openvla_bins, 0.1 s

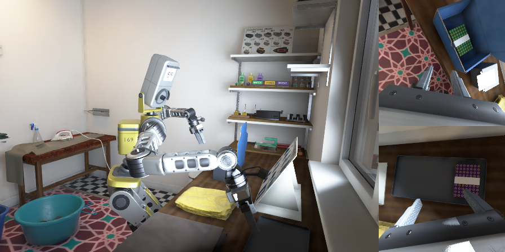R 198 287 744, 41 91 7, -18 16 -97, 102. L 85 106 1611, 39 92 8, 43 -11 -90, 44. Base. Camera 507, 3 -99 -16

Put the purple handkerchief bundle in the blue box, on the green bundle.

130 138 109 127 144 129 237 128 128 128 128 128 128 102 128 128 128
